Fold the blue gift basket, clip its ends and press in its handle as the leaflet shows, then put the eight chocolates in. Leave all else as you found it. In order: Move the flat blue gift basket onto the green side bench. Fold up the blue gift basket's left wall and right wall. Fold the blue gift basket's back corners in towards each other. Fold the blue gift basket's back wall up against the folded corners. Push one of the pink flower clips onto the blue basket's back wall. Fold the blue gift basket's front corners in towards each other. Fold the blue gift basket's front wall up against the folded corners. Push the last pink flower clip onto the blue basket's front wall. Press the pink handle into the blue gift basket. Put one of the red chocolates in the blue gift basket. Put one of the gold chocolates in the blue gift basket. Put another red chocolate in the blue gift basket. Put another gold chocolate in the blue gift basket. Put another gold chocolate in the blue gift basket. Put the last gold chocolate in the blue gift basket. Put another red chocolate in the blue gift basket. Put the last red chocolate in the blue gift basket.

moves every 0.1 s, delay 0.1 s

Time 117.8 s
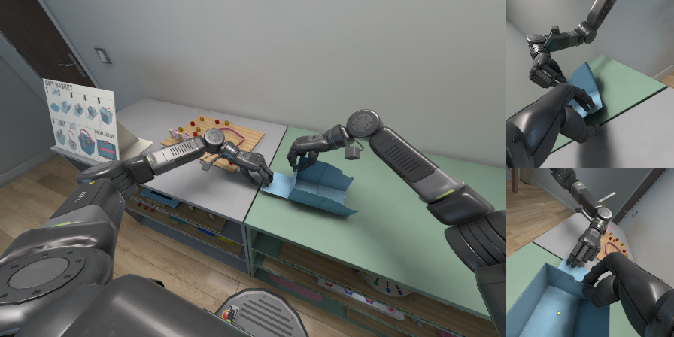C547 R540601350481598499410483540000t514535623i523546624m507548623r490543556l478542551e606573275 L513619348542589482418546534033t515477624i524429625m507429625r490459565l479461560e414581321 E522544

L516500492
Rm498492495 L515498494
R501500499 L514496494499500499500t500502500i500498500m500498500
R501503499 L510491494498500496500
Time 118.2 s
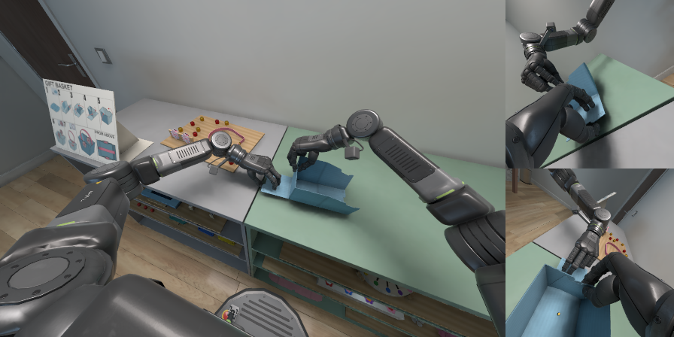C547 R540601350481598499410483540000t514535623i523546624m505548623r490543556l478542551e606573275 L519619346542589483418546534033t515477624i524429625m507429625r490459565l479461560e416582322 E522544

R501506499t504522491i496488494m501490494 L506487494499500491500t500504500i500496500m500496500
R500507498 L503483494502500487500
R500506498 L503482493503500483500t500506500i500495500m500495500e492508490
R500505498m499492495 L504480491503501481500t500506500
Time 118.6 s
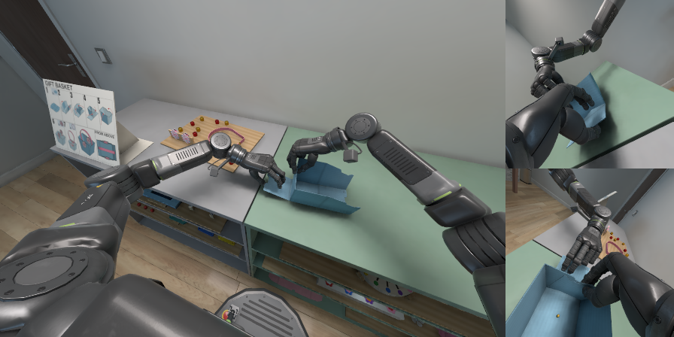C547 R540604350481598499410483540000t514535623i524546624m507548623r490543556l478542551e606574275 L522614344554583483424556534041t515482624i524425625m507425625r490459565l479461560e416585321 E522544

R501504499 L506481489503502481500t500505501
L507483488504503482500t501502501
L508484487504502485500
L509486488504501490500
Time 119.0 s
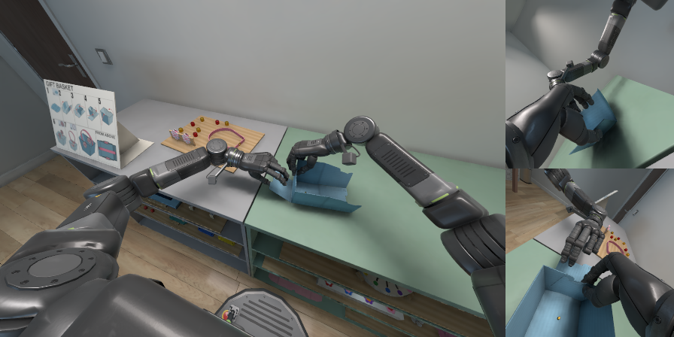C547 R541605350481598499410483540000t515535623i524546624m508549623r490543556l478542551e606575275 L525607340573567484442572539051t515488625i524422625m507422625r490459565l479461560e414590317 E522544

L508490491503501495500t501498500
L505494494t500497500
hold
L500499499t500496499
